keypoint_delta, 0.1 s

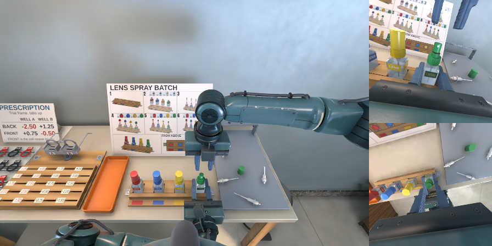R 58 411 290, 1 100 -1, 100 0 1, 27. L 53 513 292, -2 7 100, 100 0 2, 31. Base. Head 0 40. Camera 1362, 0 64 76, 100 0 0

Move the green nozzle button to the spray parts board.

R496529498498500499498501499 L500500500492500500509501500 B500500500 E499500
